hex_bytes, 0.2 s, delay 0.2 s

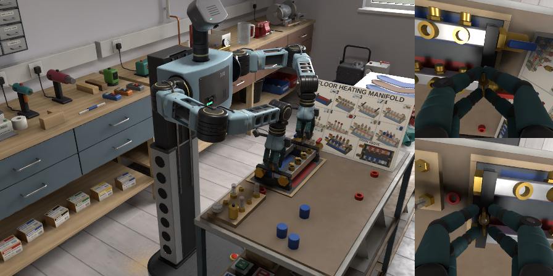R 228 792 1306, -3 100 1, 49 1 87, 12, tips 19 -14 131, 19 14 131, -19 14 131, -19 -14 131. L 383 769 1500, 2 100 -3, 48 1 88, 0, tips 19 6 130, 19 -7 131, -19 -7 130, -19 6 130. Base. Camera 889, -1 46 89, 100 2 0

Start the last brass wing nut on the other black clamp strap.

800800800800800800E418008008008008008008008008008008008007FF8008067FB80B7FEFFF800800800800800800800800800800800800800800800
